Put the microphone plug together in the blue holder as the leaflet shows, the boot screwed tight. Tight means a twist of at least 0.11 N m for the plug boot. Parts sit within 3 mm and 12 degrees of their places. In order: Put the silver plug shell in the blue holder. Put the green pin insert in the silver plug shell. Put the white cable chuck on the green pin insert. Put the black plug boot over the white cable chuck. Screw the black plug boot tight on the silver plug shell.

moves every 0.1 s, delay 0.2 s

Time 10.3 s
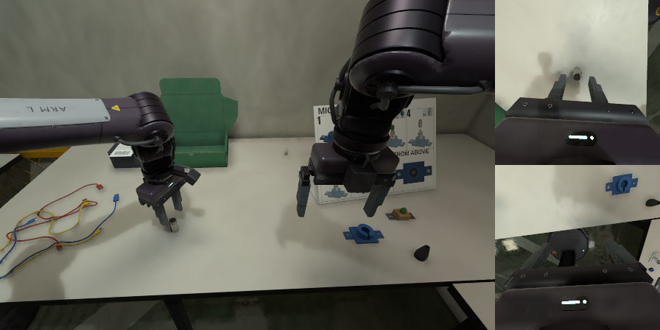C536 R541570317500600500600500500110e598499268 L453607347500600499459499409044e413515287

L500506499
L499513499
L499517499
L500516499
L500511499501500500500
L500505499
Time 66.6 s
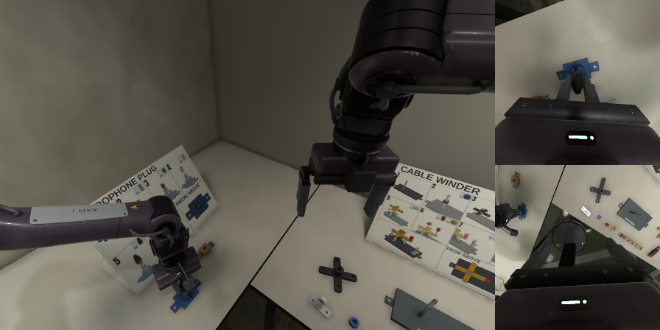C536 R541570317500600500600500500110e597499268 L456660327500600499407500463023e404552292

L500500500500556499500
L500500500500556499500
L500500500501557500500e506496503
L501500500501557500500e503497502
L501500500500556500500e501502501
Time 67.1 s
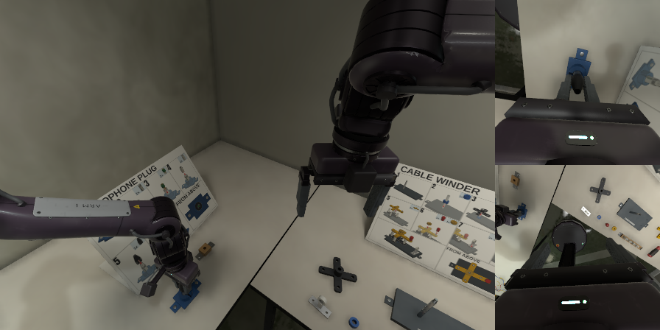C536 R541570317500600500600500500110e597499268 L456660327500600499423500564023e406547294

L501500500500556500500
L501500500500557499500e502501501
L501500500500557500500
L501500499500556500500
L500500499500552500500
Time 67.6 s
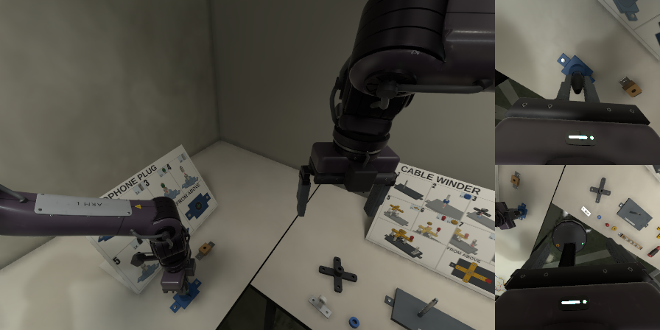C536 R541569317500600500600500500110e598499268 L456660327500600500521500598023e407545294

L500500499500533500500
L500500499500512500500
hold
hold
L500500499500499500515
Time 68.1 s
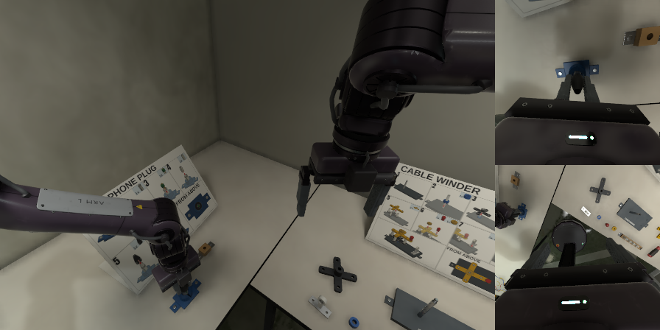C536 R541570317500600500600500500110e597499268 L456660327500600500574500568023e409542295

L500500499500500500511
L500500499500500500500
hold
L500499499500496500500
L500499499500476500500
L500499499501455500500
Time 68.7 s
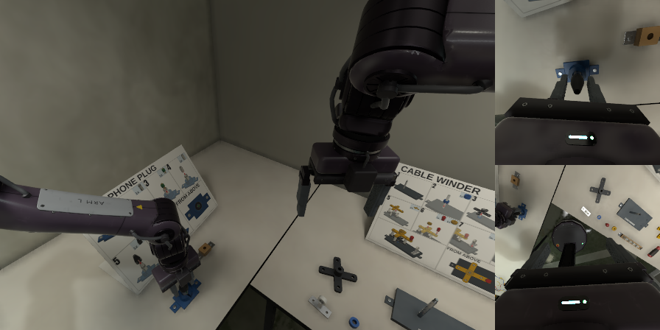C536 R541570317500600500600500500110e597499268 L456660327500600500573500569038e409542295

L500499499501445500506
L500499499500444500500
L500499499500444500500
L500499499500443500500e496511498
L500500499500443500500
